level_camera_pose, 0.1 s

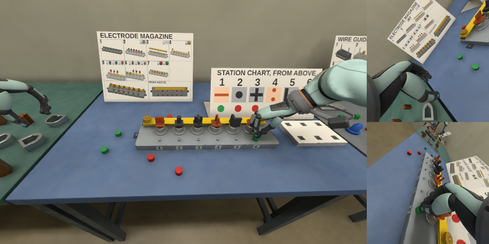R 240 286 286, 0 100 0, -94 0 34, 0, tips 13 37 104, 18 43 105, 4 41 105. L -359 205 253, 0 100 0, -16 0 -99, 35, tips 13 -15 105, 17 -63 106, 4 -63 105. Base. Head -3 18. Camera 343, 1 65 76, 100 -2 0
R560572322500600500406500534000t500500500i500500500m500500500 L410551313500600500484500401035t500500500i500500500m500500500 B500500500 E500500

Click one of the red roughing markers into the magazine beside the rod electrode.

R559566322500600500406500534001t501510496i499493497m500497498 L410552313500600500484500401035t500501500m500499500
